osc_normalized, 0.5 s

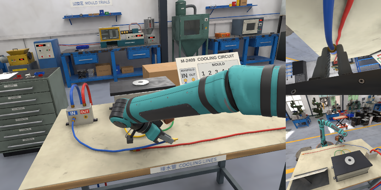R 585 207 906, 4 -74 -67, 100 5 0, 14. Camera -12 447 1344, 91 -22 -36, -27 -96 -7

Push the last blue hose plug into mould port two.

[0.440, 0.129, 0.123, 0.002, 0.004, 0.556, 0.99]
